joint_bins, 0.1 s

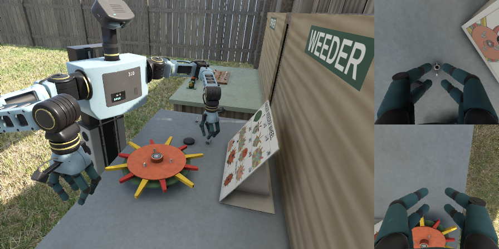R joints 88 80 -75 104 -88 102 1, 434 -407 198, 2 -1 -100, -92 -39 -1, 30, tips 19 -23 131, 19 23 131, -19 23 131, -19 -23 131. L joints 74 71 -85 120 -100 84 30, 401 277 57, 0 0 -100, 95 -32 0, 17, tips 19 17 131, 19 -16 131, -19 -17 131, -19 17 131. Torso joints 677. Base. Camera 898 -578 619, -53 71 -46, 79 61 3

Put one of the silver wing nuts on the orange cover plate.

128 128 128 128 128 128 128 67 128 128 128 128 128 128 128 128 128 128 128 128 125 127 126 127 125 125 128 39 128 128 128 128 128 128 128 128 128 128 128 128 128 128 128 128
